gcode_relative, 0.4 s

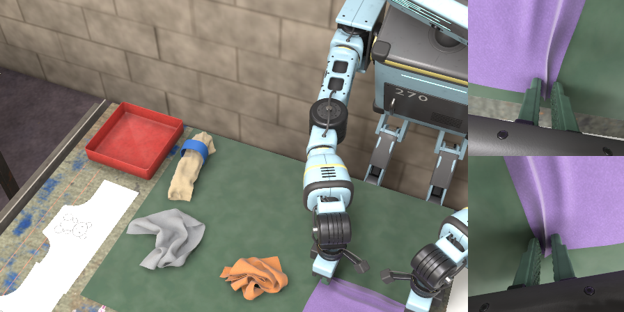R 680 -84 868, 0 3 -100, 100 -2 0, 15. L 679 132 868, -1 0 -100, -100 0 1, 14. Base. Camera 1409 61 2158, -58 -31 -75, -44 90 -3

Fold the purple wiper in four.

T1 G91 G1 X-0.7 Y-0.4 Z0.0 A0.2 B0.3 C0.2 S10.7
T2 G91 G1 X-0.1 Y0.0 Z0.0 A0.0 B-0.2 C0.0 S11.0
